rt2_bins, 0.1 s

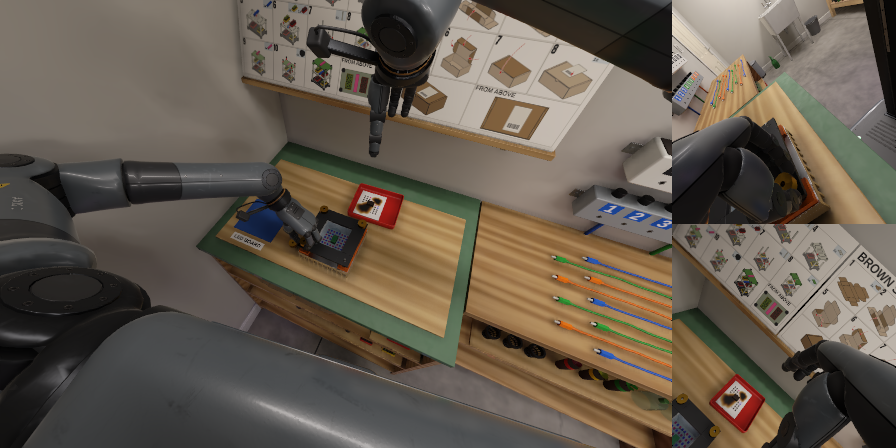R 503 50 453, 0 0 -100, 100 0 0, 96, tips 17 -13 122, 29 106 123, 6 107 125, -18 107 121. L 429 208 103, -1 0 -100, 15 99 0, 18, tips 18 -30 123, 25 -62 124, 6 -65 124, -13 -42 56. Base. Head 16 56. Camera 118 21 711, 54 15 -83, 28 -96 0

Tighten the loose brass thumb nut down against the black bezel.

0 128 128 128 128 128 128 0 128 128 128 128 128 128 128 128 128 128 128 128 129 129 128 127 127 83 248 127 128 127 128 127 128 128 128 128 128 127 128 128 128 128 128 128
